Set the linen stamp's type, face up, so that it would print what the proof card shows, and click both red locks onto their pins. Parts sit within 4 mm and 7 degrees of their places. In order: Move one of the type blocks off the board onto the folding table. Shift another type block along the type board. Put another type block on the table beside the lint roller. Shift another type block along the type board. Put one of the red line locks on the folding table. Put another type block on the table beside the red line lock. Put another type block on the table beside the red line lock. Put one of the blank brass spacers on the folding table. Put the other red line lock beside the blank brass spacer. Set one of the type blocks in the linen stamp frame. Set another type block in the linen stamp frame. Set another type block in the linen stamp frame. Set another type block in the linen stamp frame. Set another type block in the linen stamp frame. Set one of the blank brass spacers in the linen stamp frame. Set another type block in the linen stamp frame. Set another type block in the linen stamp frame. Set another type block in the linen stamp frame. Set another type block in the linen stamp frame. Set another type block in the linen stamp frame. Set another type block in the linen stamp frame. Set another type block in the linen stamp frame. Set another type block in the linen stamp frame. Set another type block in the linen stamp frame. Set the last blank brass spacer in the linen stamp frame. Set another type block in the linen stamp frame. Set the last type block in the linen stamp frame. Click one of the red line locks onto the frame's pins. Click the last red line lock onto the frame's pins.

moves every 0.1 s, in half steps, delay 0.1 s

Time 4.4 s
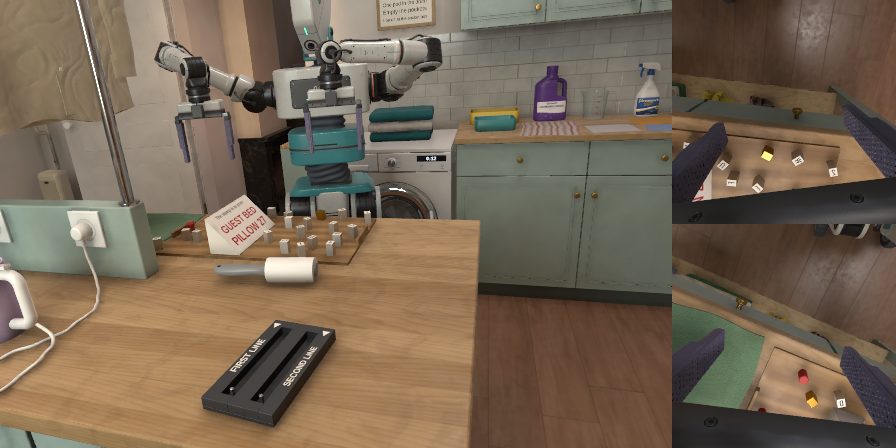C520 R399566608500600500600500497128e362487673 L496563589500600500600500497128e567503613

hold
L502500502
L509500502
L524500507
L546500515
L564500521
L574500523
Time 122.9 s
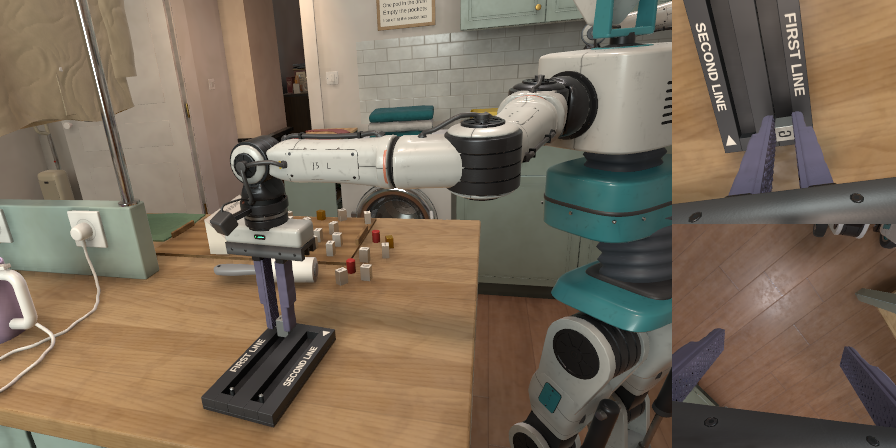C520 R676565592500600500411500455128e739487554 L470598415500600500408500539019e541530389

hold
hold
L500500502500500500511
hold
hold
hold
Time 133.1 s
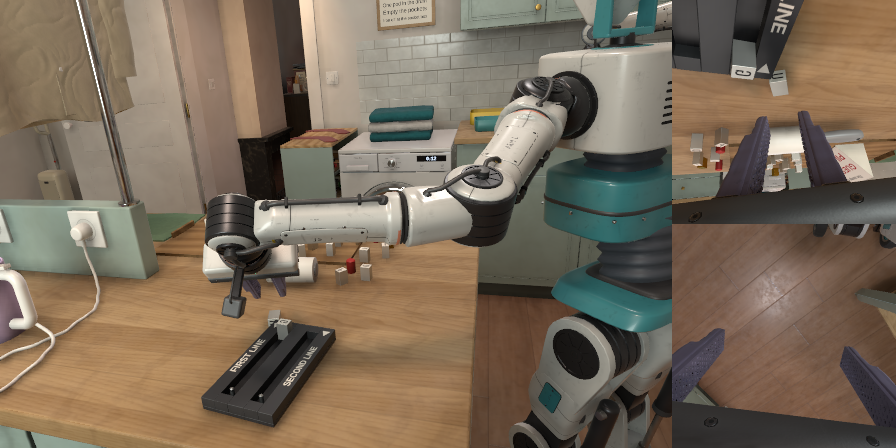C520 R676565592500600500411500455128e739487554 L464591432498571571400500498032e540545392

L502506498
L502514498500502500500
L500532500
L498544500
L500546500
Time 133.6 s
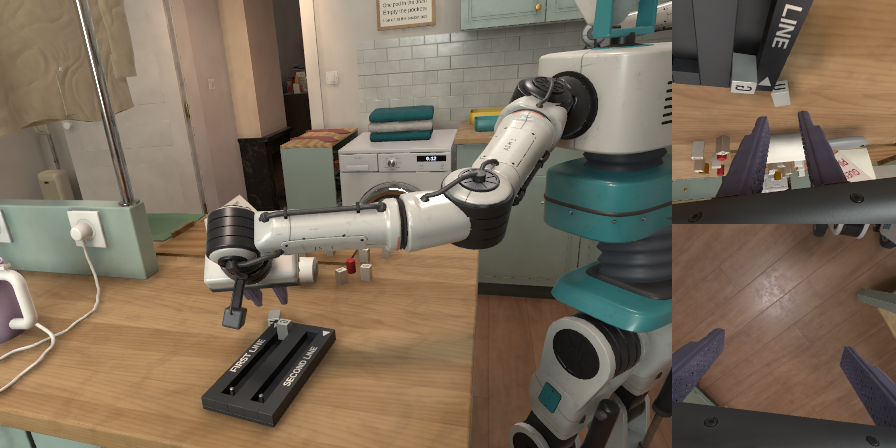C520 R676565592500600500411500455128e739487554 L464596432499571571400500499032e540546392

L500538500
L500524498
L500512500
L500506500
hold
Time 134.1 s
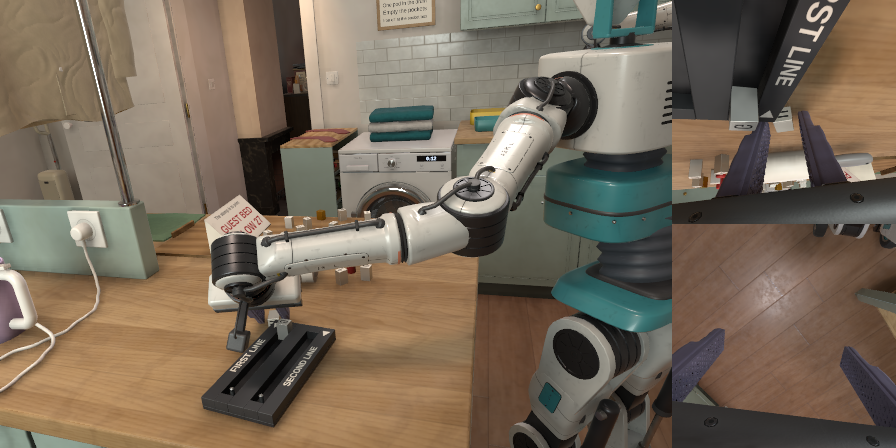C520 R676565592500600500411500455128e739487554 L464603432499571571400500499032e539549394

hold
L500498500500500500468
hold
L500500500
hold
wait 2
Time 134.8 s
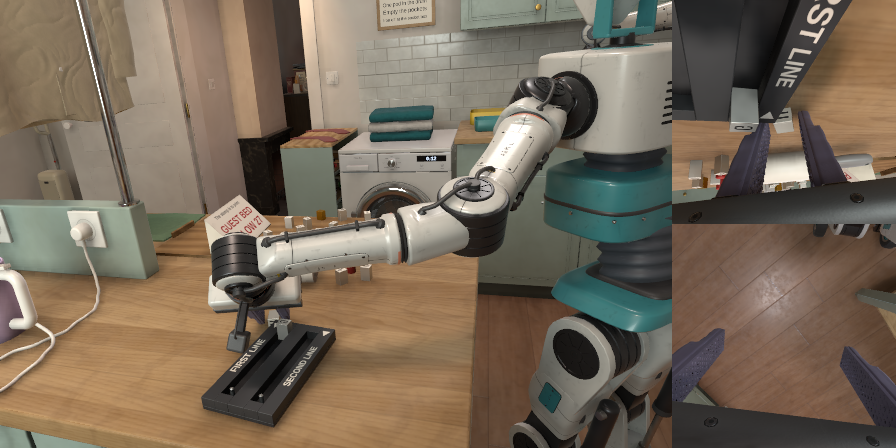C520 R676565592500600500411500455128e739487554 L464603432499571571400500499032e539549394

hold
hold
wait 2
L500480500
L500458500498500500500
L502432502491502504500
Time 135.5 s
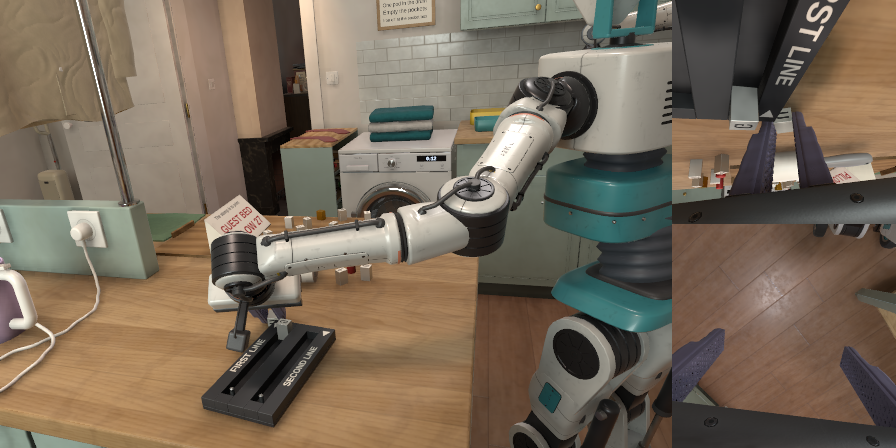C520 R676565592500600500411500455128e739487554 L464602432499571571400500499019e539549393

L503420503483502506500
L505446503473504510500
L505480505466506513500
L506498507460506515500
L506500507456508513500
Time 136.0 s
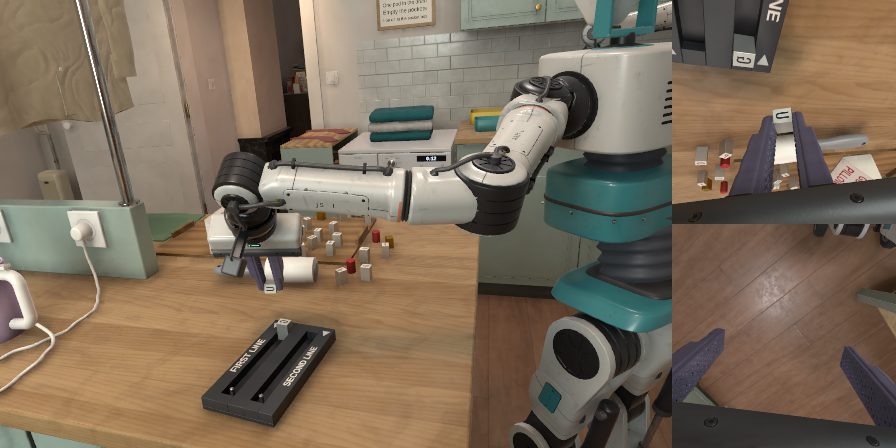C520 R676565592500600500411500455128e739487554 L465587433495583555400492502019e543540389

L505500505455508511500
L505500505455510511500
L505500505455510511500
L506500507455508511500e476472513
L506500507455508510500e471478518
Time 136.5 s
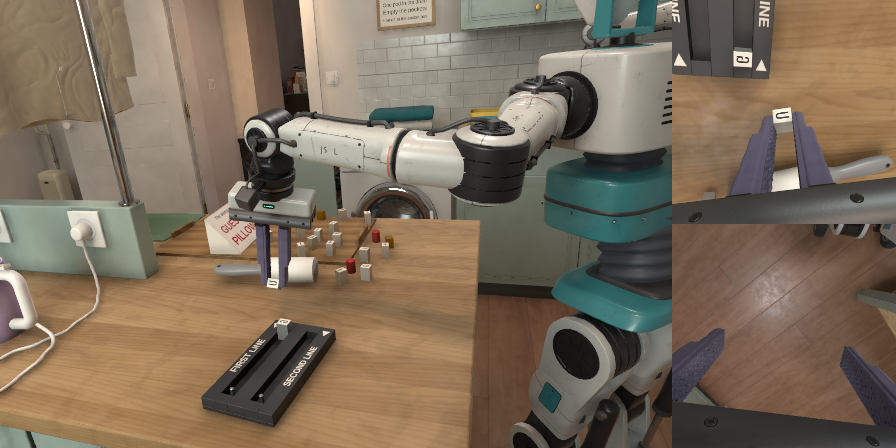C520 R676565592500600500411500455128e739487554 L466587434486598516403484516019e541531388

L505500505455510508500e461480527
L505500505452510506500
L505500505453508508500
L506500507454508506500
L505500505454508504500
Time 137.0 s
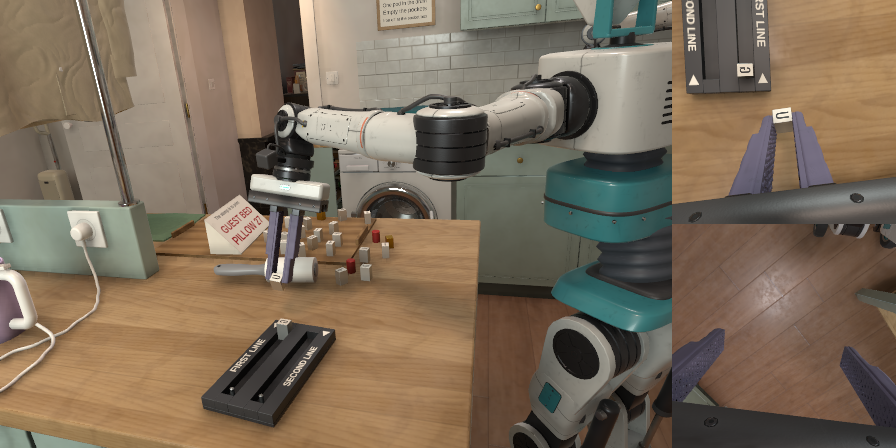C520 R676565592500600500411500455128e739487554 L468588436477594474406486531019e531525396

L505500505454508504500
L505506505456506503500
L505534505464504502500
L505562503474504501500
L502564500486502501500
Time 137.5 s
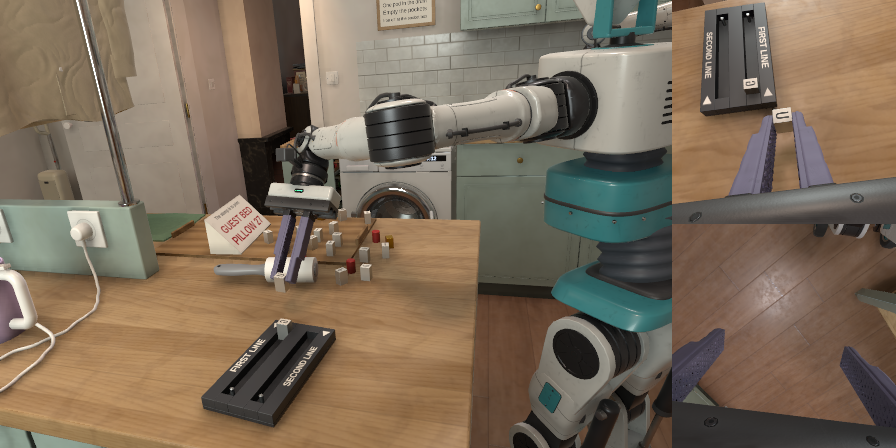C520 R676565592500600500411500455128e739487554 L469591438472575440408498540019e518524411

L500550500
L500530502
L500514500500500500511
L500506500
hold
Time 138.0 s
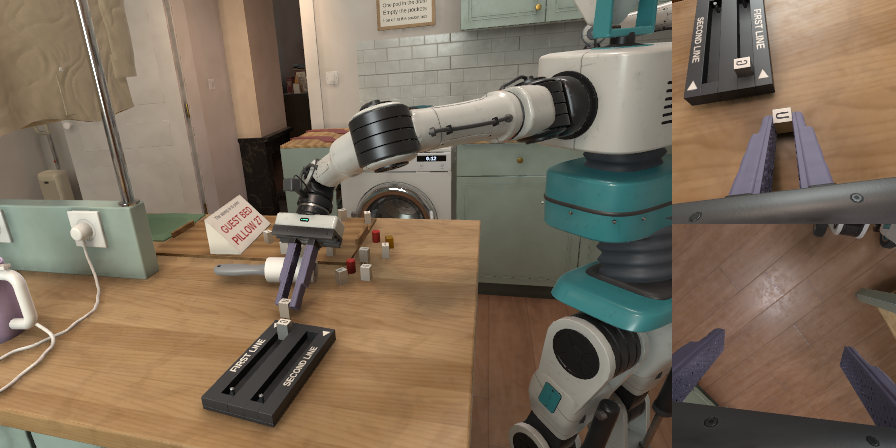C520 R676565592500600500411500455128e739487554 L470602438471571435409500541019e515526417

hold
L500498500
L500480500502500500500
L500462500506500499500
L502446500513500493500
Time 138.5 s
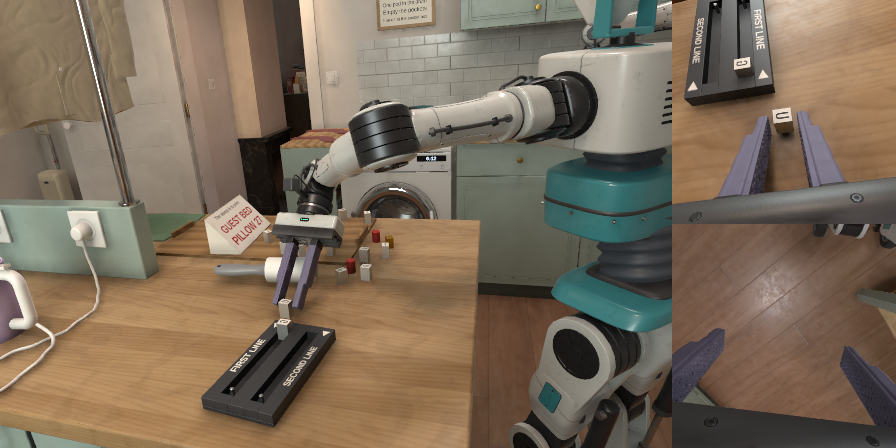C520 R676565592500600500411500455128e739487554 L469601438471571436409500541030e515526416

L500440500520500490500
L500460498530500487500e533498452
L500486498536500484500e535502454
L500500498539500482500
L498502498539500482500
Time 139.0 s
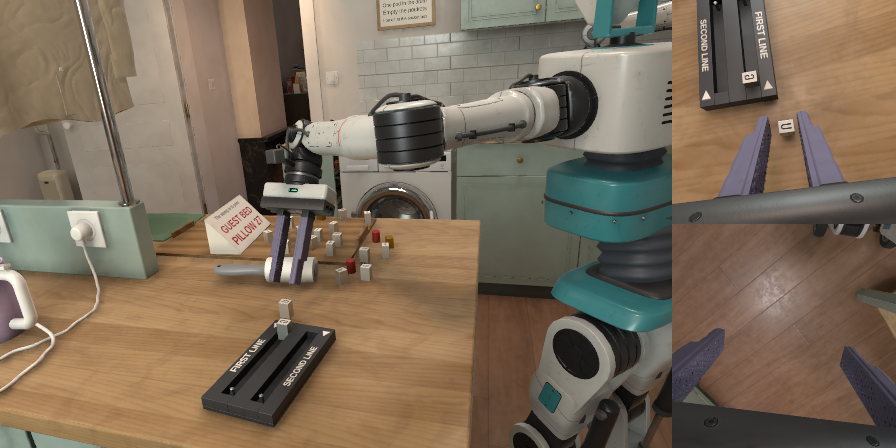C520 R676565592500600500411500455128e739487554 L470590438479586454409500541030e523524405

L498500498539500483500
L500500498539500483500
L500502498537500484500
L498502500532500487500
L500506500521500492500
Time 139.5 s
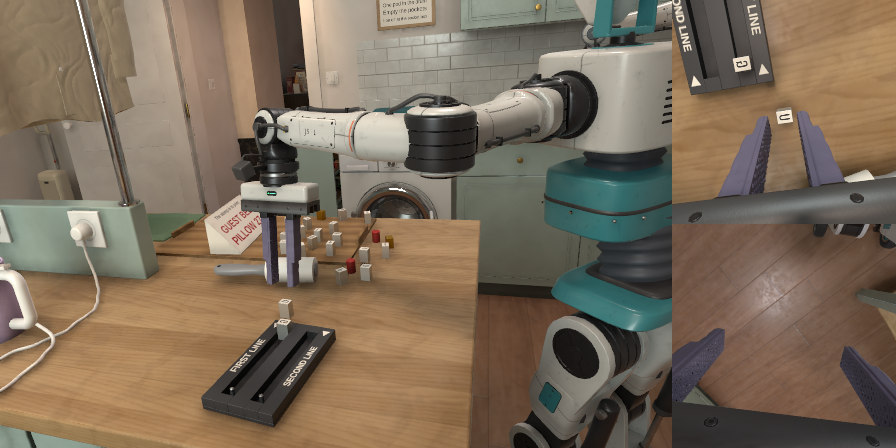C520 R676565592500600500411500455128e739487554 L469590437496600492409500542030e531525396

L500508500513500493500
L500506500
hold
hold
hold
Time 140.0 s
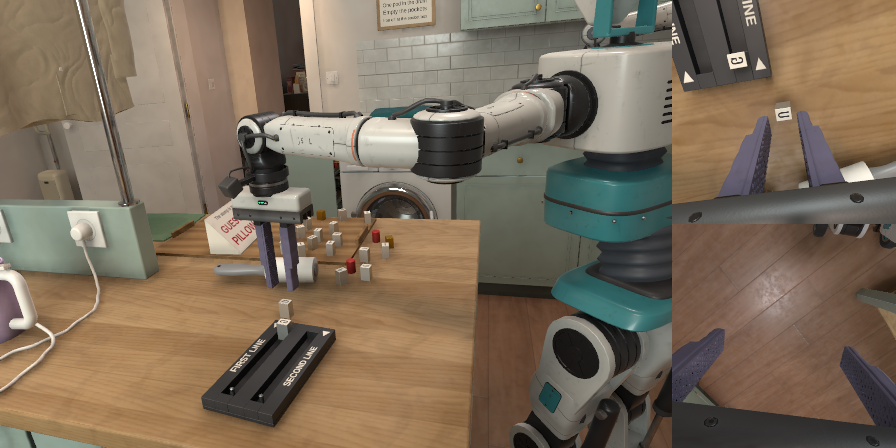C520 R676565592500600500411500455128e739487554 L469591437500600500409500542030e532526395

L498514492
L495530485
L496544489500498500500
L497546497
L500532500
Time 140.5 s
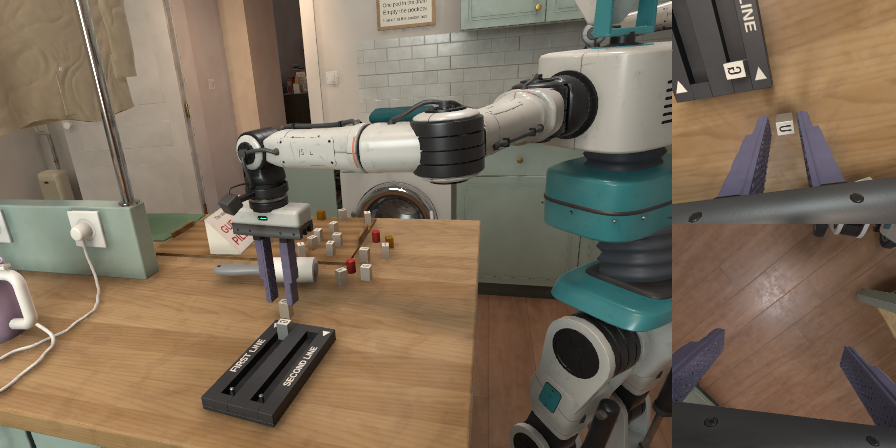C520 R676565592500600500411500455128e739487554 L468599435500600500409500541030e532526395

L500516500
hold
hold
L500500500500500500470
hold
hold
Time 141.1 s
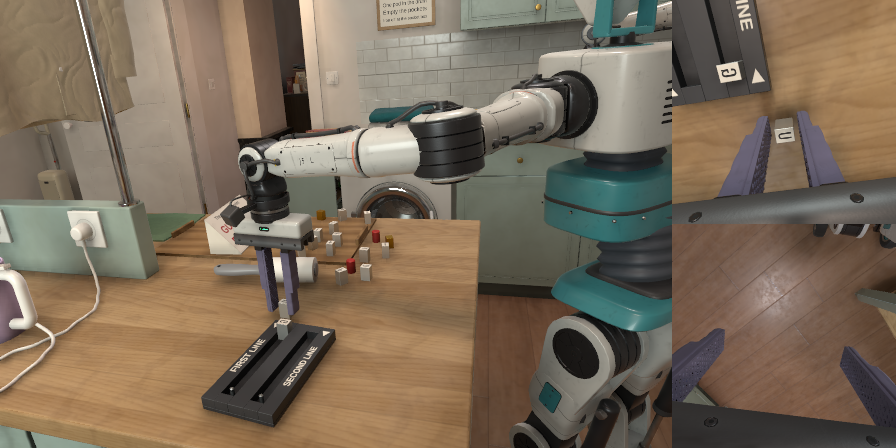C520 R676565592500600500411500455128e739487554 L468602435500600500409500541030e532526395

hold
hold
hold
L500482500e502506498
L502462498
L500440490
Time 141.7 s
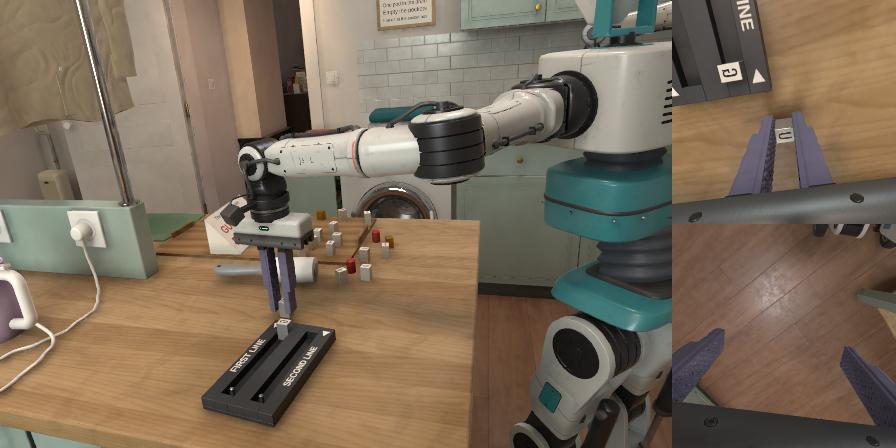C520 R676566592500600500411500455128e739487554 L468601435500600500409500541019e532527395

L501430475
L501452449
L501484426500498500500
L498500415e528506478
L499504418
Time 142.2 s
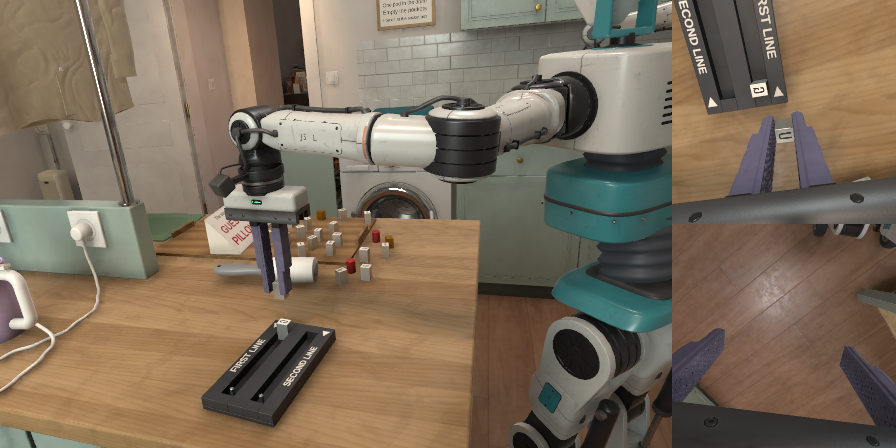C520 R676565593500600500411500455128e739487554 L469588424500600500408500540019e536525392

L500512441498498500500
L500518463498498500500
L501512484
hold
L500500500
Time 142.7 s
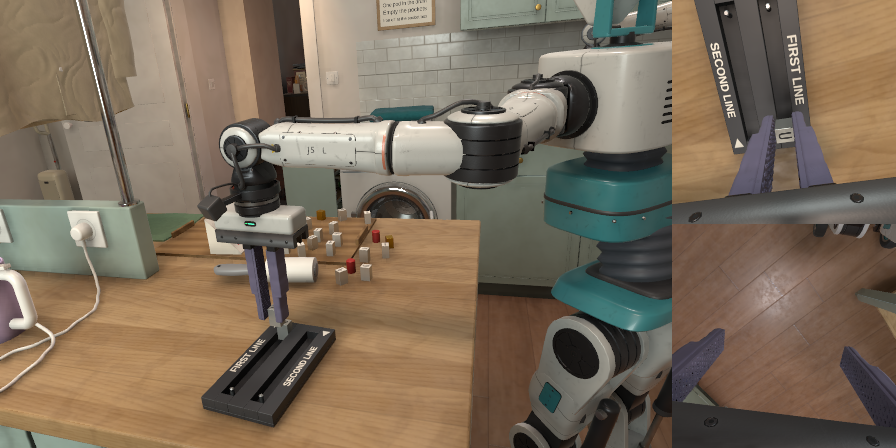C520 R676565592500600500411500455128e739487554 L469591410500600500408500539019e540527389

hold
L500502500
L500512500
L498524502
L498528502
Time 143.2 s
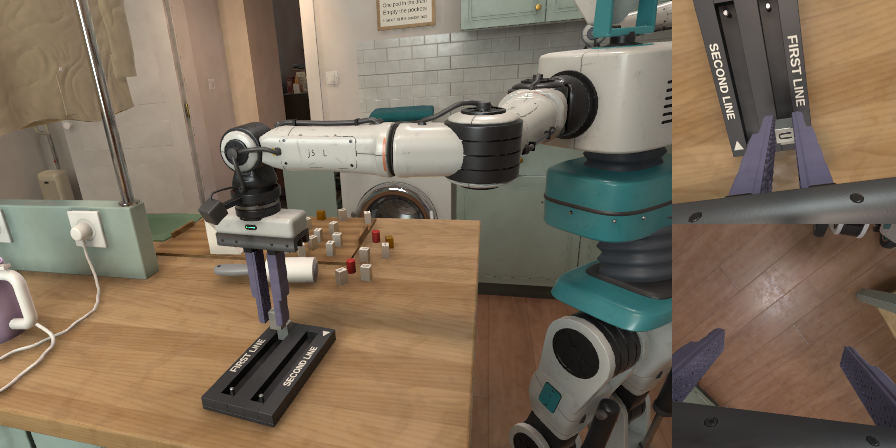C520 R676565592500600500411500455128e739487554 L468593410500600500408500539019e540527389

L500524502
L502520502
L502518502
L500514502
L500510502
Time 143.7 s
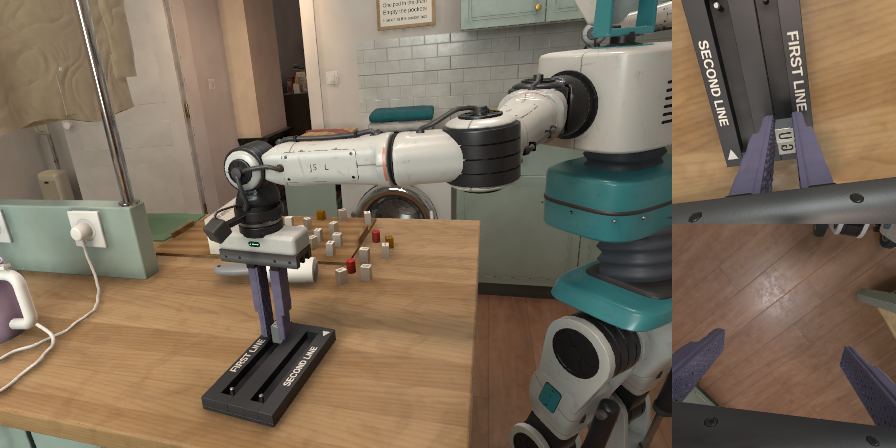C520 R676565592500600500411500455128e739487554 L469599411500600500408500539019e540528389

hold
hold
hold
L500500502500500500511
hold
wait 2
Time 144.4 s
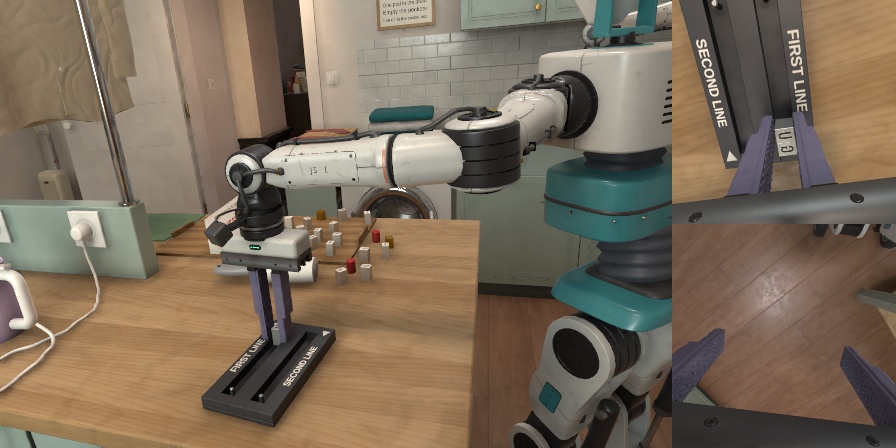C520 R676565592500600500411500455128e739487554 L469600411500600500408500539030e540528389

hold
hold
L500480498
L498460502
L491462516500502500500
L478474533500506500500
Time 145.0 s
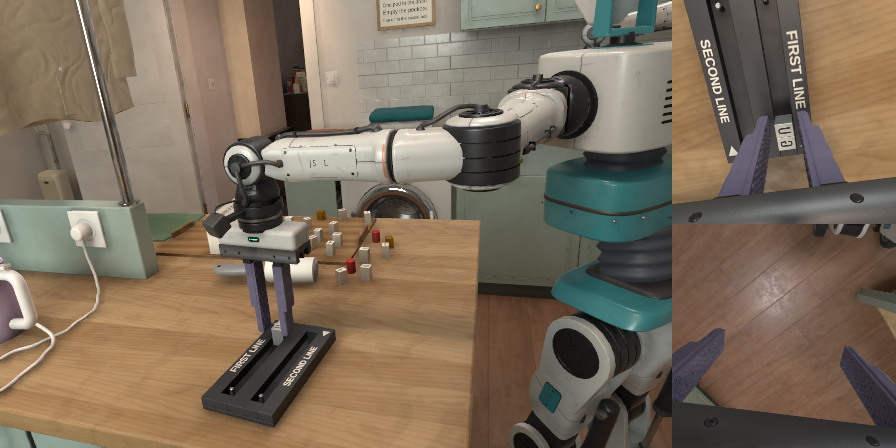C520 R676565592500600500411500455128e739487554 L469596411500600500408500539030e540527389

L460488562500510500500
L445494587500512500500e432504553
L438486605500514500500e423506571
L436476614500516500500
L442476614498516500500
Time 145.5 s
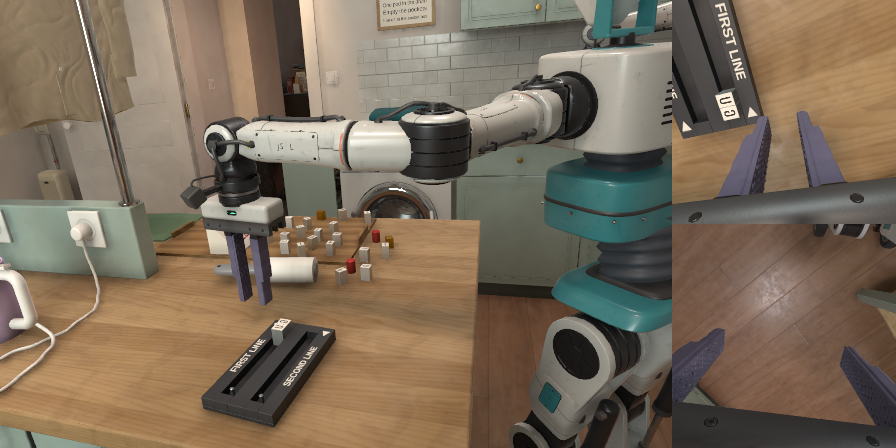C520 R676566592500600500411500455128e739487554 L457591430500600500412500548030e526527401

L449482617498516500500
L458490619500516502500
L464498620500516502500
L475500622500516502500
L485500624500516502500
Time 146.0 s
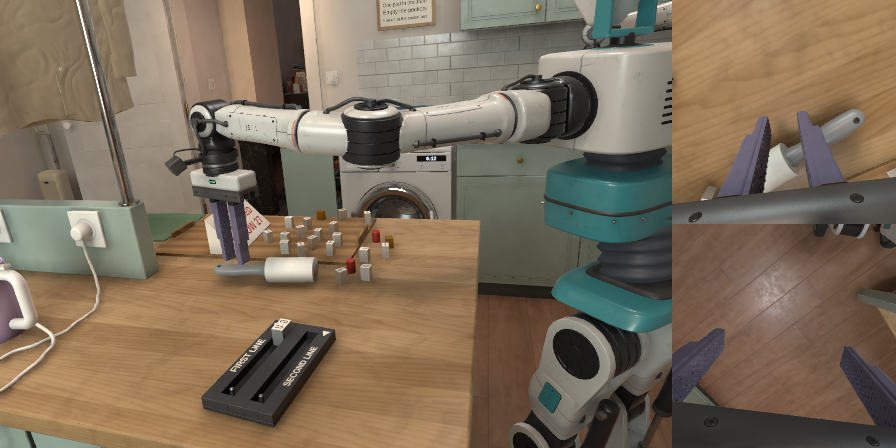C520 R676565592500600500411500455128e739487554 L444587463501600500420501561030e510526427

L496500626500516502500
Re500500500 L503500628500516502500e488492599
L509508629500516500500
L515512628500516502500
L519508621500514502500
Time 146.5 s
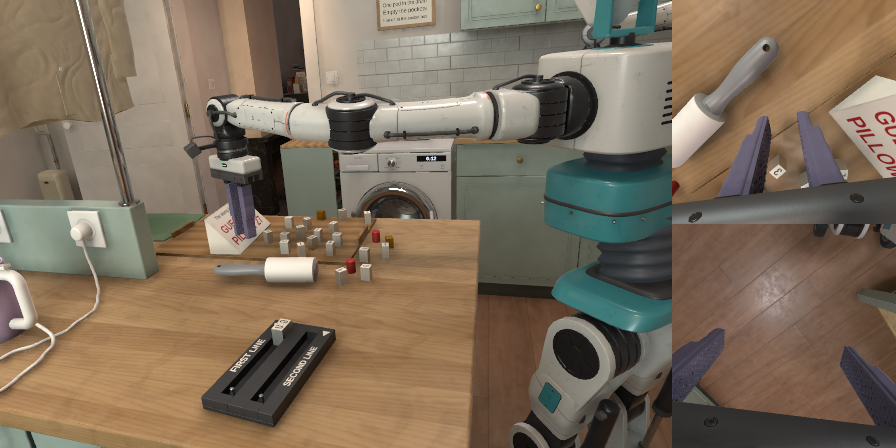C520 R676565592500600500411500455128e739487554 L444587498501600500431501572030e505526456

L518498606500512500500
L514494577502510500500
L510496547
L502498520500502502500
hold
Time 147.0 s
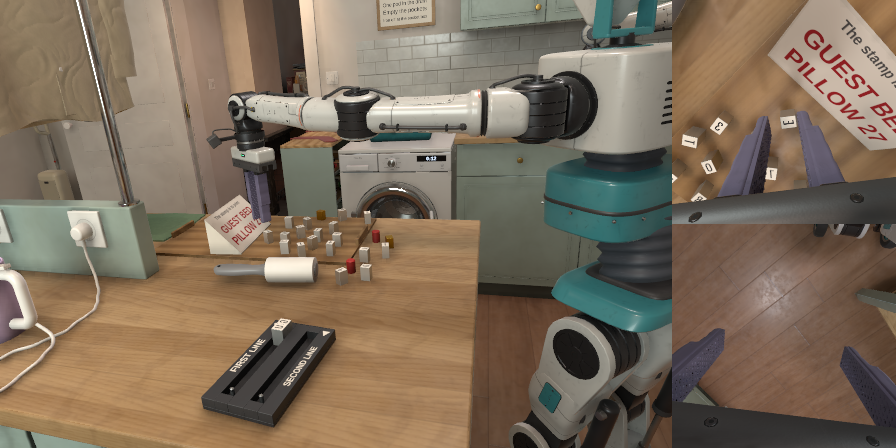C520 R676566593500600500411500455128e739487554 L448588522500600500438500579030e509525479

hold
hold
hold
L500514500
L502528500
L502534500
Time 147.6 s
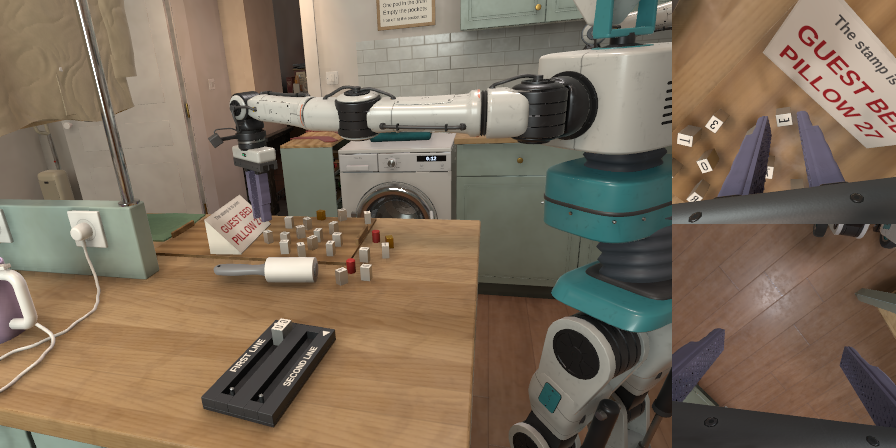C520 R676565592500600500411500455128e739487554 L448589523500600500439500579030e509526479

L500534500
L500534500
L500534502
L500524500
L500512500
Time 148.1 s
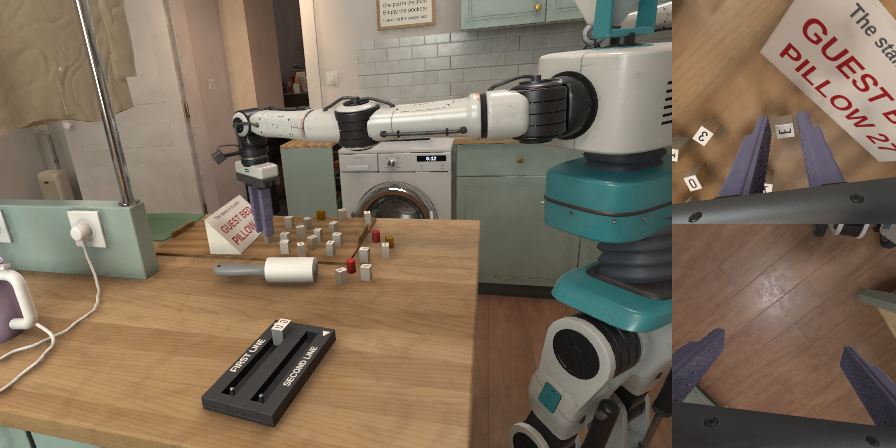C520 R676565592500600500411500455128e739487554 L448598523500600500439500579030e509530478

hold
hold
hold
L500500500500500500470
hold
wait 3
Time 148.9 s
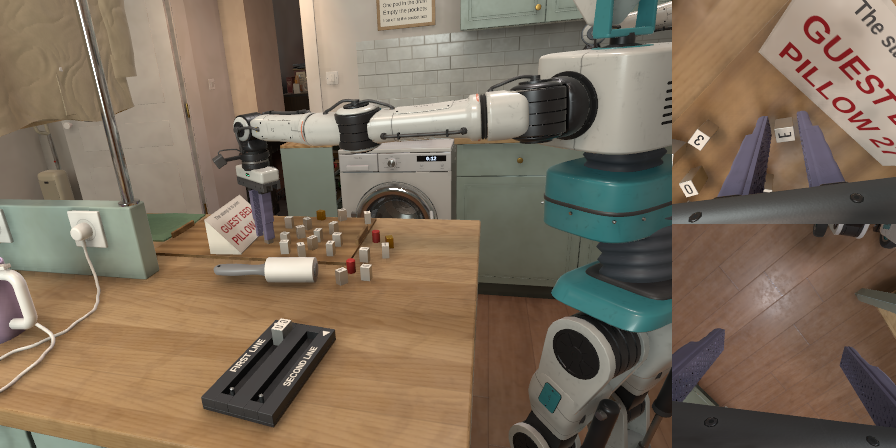C520 R676565592500600500411500455128e739487554 L449600523500600500439500579030e509531478

hold
hold
hold
L500480498
L501458496
L504436481500498500500
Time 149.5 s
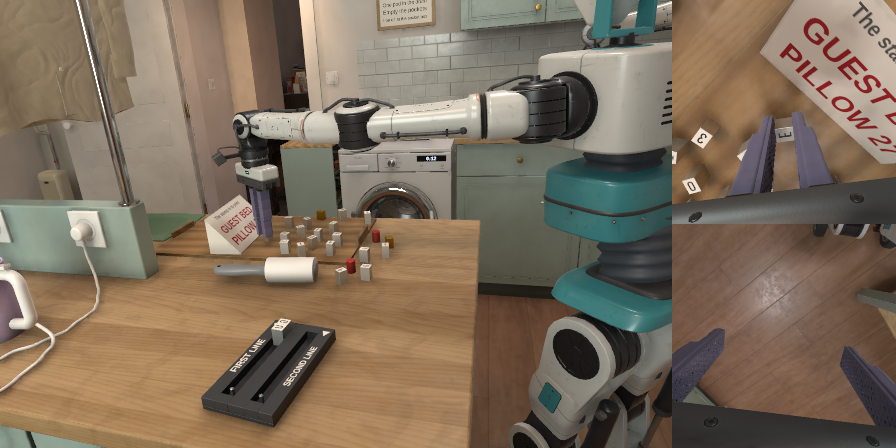C520 R676565592500600500411500455128e739487554 L448595523500600500439500579019e508529477

L508426460500494500500e485468438
L511444426502490498500e483478399
L517472398502488498500e488492374
L520490381500486498500
L522498375500484498500
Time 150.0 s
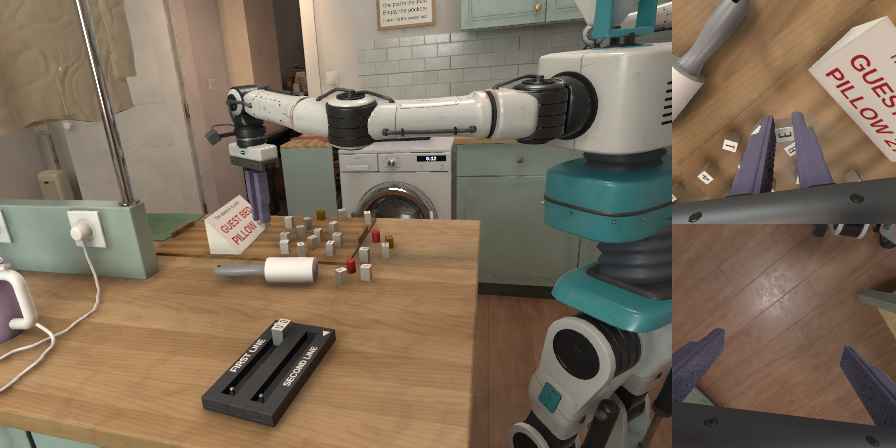C520 R676566592500600500411500455128e739487554 L451584505499600500433499574019e505525456

L522500373500484498500
L522502373500484498500
L520500373500484498500
L520500373500484498500
L520500373500484498500
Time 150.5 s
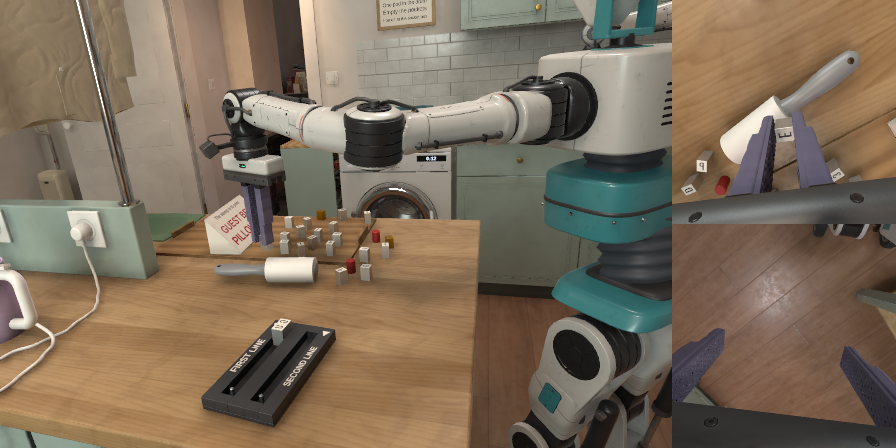C520 R676565592500600500411500455128e739487554 L457584470500600500422499563019e512526423

L521500375500484498500
L522500375500484500500
Re500500502 L522504373498484500500e557506433
L520514373498484498500e555510443
L519524377500484498500e555504452
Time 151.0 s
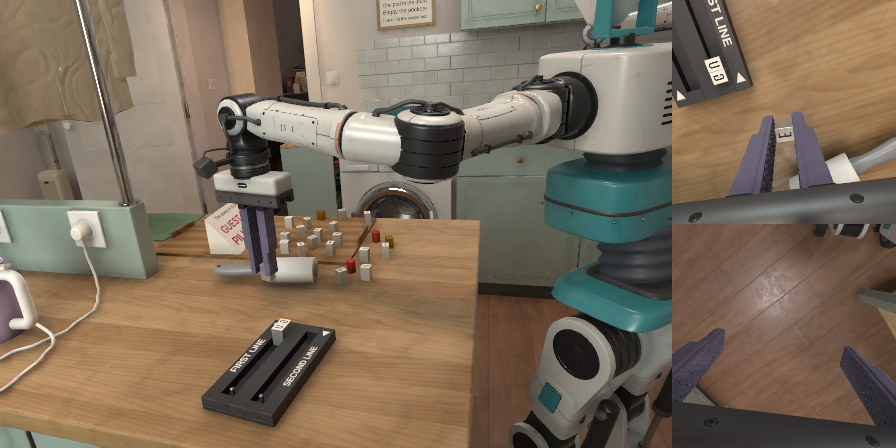C520 R676565592500600500411500455128e739487554 L463585431500600500413500549019e529527397

L518520384500486500500e549504459
L517512398500488500500
L511514428498490500500
L507518456498494500500
L504514479
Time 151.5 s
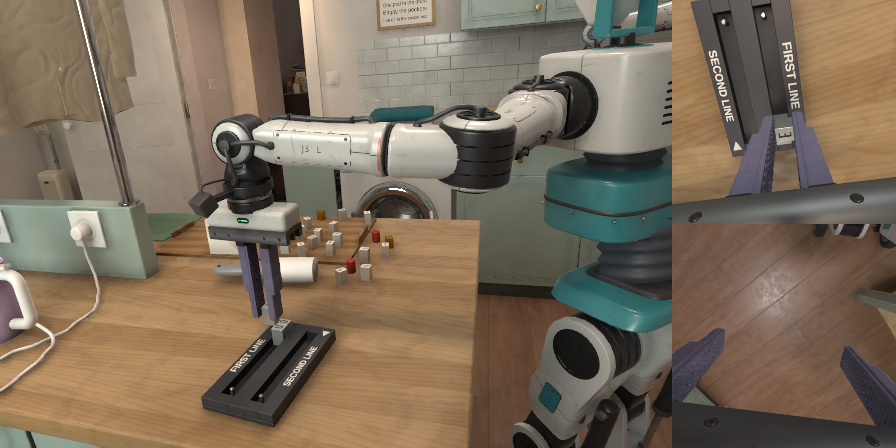C520 R676565592500600500411500455128e739487554 L467590408500600500408500540019e539528390

hold
hold
hold
hold
L498512500
L498524502
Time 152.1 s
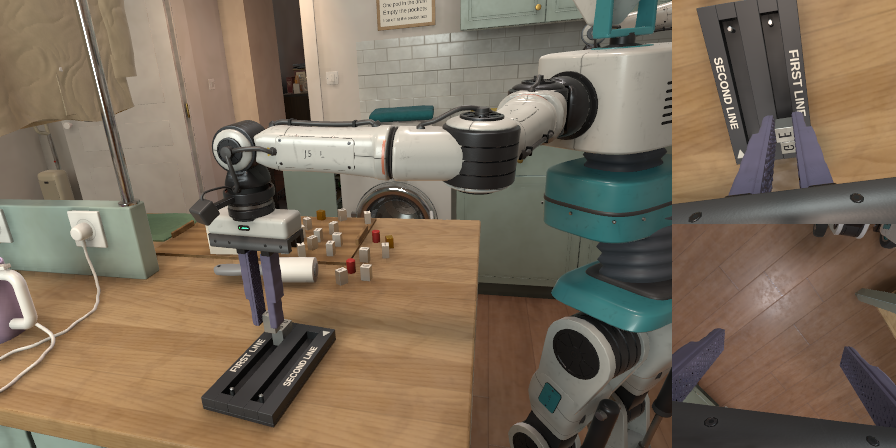C520 R676565592500600500411500455128e739487554 L467592407500600500408500539019e540528389

L500528502
L500524502
L502522502
L502518502
L500514502
